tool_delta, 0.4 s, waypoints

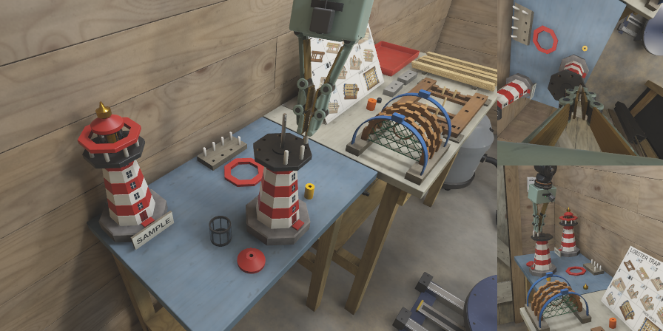R 118 380 587, -12 97 -23, 89 0 -45, 6. Camera 664, 0 64 77, 100 0 0

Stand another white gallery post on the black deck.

R503500510500500501494
